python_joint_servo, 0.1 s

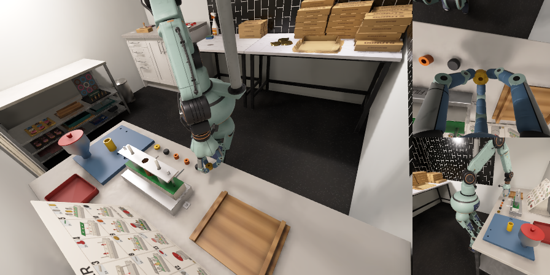R joints -44 31 113 -11 31 -15, 307 315 859, 0 -1 -100, 37 93 -1, 23, tips 0 -21 146, 17 10 146, -16 9 146. Torso joints 271. Base. Camera 633 653 1397, -54 -53 -65, -58 79 -17
arm.servo_j([-0.760, 0.545, 1.975, -0.196, 0.533, -0.269])
arm.gripper.move(0.023)
arm.move_thumb(0.000, -0.021, 0.146)
arm.move_index(0.017, 0.010, 0.146)
arm.move_middle(-0.016, 0.009, 0.146)
torso.move(0.271)
base.move(0.000, 0.000, 0.000)

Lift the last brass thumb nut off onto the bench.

arm.servo_j([-0.754, 0.604, 1.974, -0.216, 0.471, -0.251])
arm.gripper.move(0.008)
arm.move_thumb(0.000, -0.008, 0.141)
arm.move_index(0.004, 0.001, 0.139)
arm.move_middle(-0.001, -0.002, 0.137)
